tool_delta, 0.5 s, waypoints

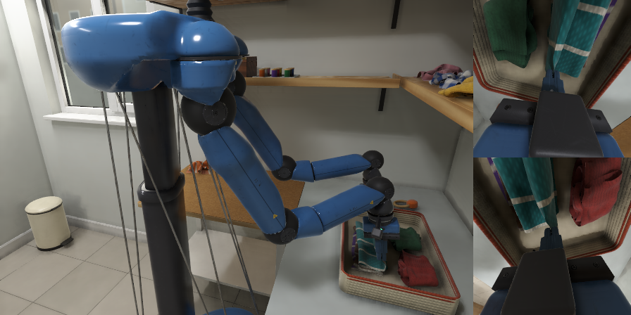R 438 598 725, 15 99 -5, 93 -16 -33, 3. L 519 597 955, 15 99 -5, -93 15 33, 2. Base. Camera 1460, -1 35 94, 100 2 0

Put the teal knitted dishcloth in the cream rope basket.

R500478505500500500503 L499522505495500500498 B500500500
